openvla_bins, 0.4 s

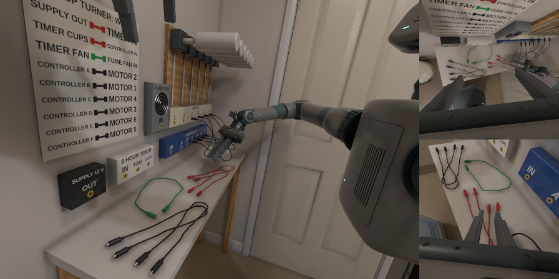R 15 78 873, -63 73 -24, -59 -26 76, 26. L -111 -225 370, -9 69 72, 34 -66 67, 128. Base. Camera 403, 10 -96 -25

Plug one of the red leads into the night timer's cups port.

111 159 131 129 114 125 53 128 128 128 128 128 128 255 128 128 128
